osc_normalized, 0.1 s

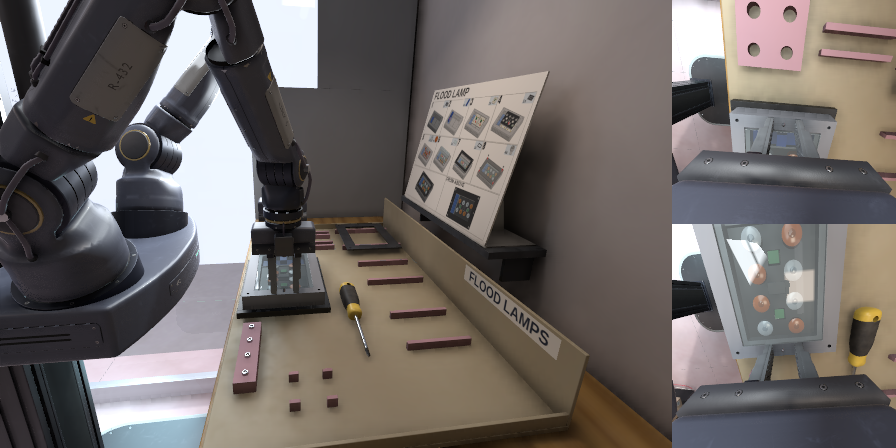R 368 -88 60, -1 -1 -100, 100 0 -1, 30. L 368 113 60, 0 2 -100, 100 0 0, 29. Base. Camera 369 -672 365, 15 94 -30, 99 -15 2

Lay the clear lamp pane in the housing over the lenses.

[0.002, -0.012, -0.001, -0.005, -0.001, -0.002, 0.46, 0.000, 0.013, 0.001, 0.000, 0.000, 0.000, 0.46, 0.000, 0.000, 0.000]
